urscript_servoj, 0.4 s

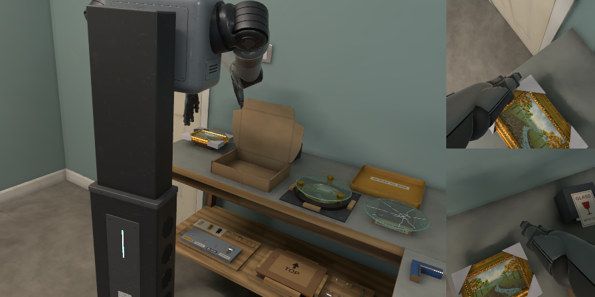R joints 55 -2 -24 47 29 -85 105, 677 34 216, -12 68 -72, 31 -67 -68, 28, tips 58 103 74, 33 143 97, 6 153 101, -22 144 97. L joints 52 28 -49 53 69 -73 104, 676 138 153, -9 -77 -64, -16 -62 77, 28, tips 58 -103 74, 33 -142 96, 6 -153 101, -22 -144 97. Torso joints 837. Base. Camera -837 -493 622, 88 30 -36, 35 -93 7
servoj([0.9650, -0.0271, -0.4204, 0.8130, 0.4992, -1.4833, 1.8276]) # right
rq_move(181) # right
set_thumb([0.058, 0.103, 0.074]) # right
set_index([0.033, 0.143, 0.097]) # right
set_middle([0.006, 0.153, 0.101]) # right
set_ring([-0.022, 0.144, 0.097]) # right
servoj([0.9034, 0.4860, -0.8512, 0.9203, 1.2055, -1.2740, 1.8115]) # left
rq_move(181) # left
set_thumb([0.058, -0.103, 0.074]) # left
set_index([0.033, -0.142, 0.096]) # left
set_middle([0.006, -0.153, 0.101]) # left
set_ring([-0.022, -0.144, 0.097]) # left
set_torso([0.837])
set_base([0.000, 0.000, 0.0000])

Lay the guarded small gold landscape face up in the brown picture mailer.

servoj([0.8656, -0.0180, -0.5832, 0.8661, 0.5891, -1.3513, 2.3422]) # right
set_thumb([0.059, 0.103, 0.074]) # right
set_index([0.033, 0.142, 0.097]) # right
servoj([0.9032, 0.4866, -0.8509, 0.9215, 1.2055, -1.2744, 1.8120]) # left
rq_move(180) # left
set_middle([0.006, -0.152, 0.102]) # left
set_ring([-0.021, -0.144, 0.097]) # left
set_base([0.000, 0.000, 0.0002])
